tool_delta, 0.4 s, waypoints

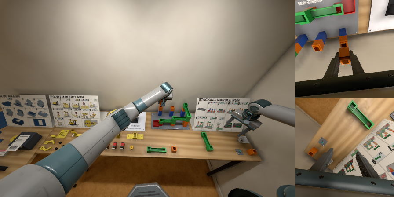R 611 654 359, 6 100 4, -51 0 86, 78. L 119 622 606, 2 90 43, -100 0 3, 31. Base. Camera 813, 0 69 72, 100 0 0

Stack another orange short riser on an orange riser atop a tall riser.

R431343567503507561500 L500500500500500500469 B500500500
